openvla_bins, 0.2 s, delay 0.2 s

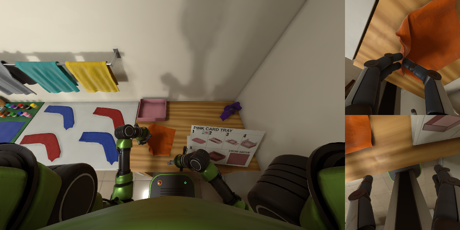R 51 309 705, 0 54 84, 99 14 -9, 126, tips 0 -75 146, 12 74 147, -12 74 147. L -185 176 796, -1 54 84, 85 -43 28, 0, tips 0 8 142, 12 -8 144, -12 -9 145. Base. Head 0 57. Camera 869, 0 -54 -84

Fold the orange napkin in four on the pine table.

128 128 128 128 128 128 255 128 128 128 128 128 128 128 128 128 139 121 131 128 128 128 0 128 128 128 128 128 128 128 128 128 128 128 128 128 128
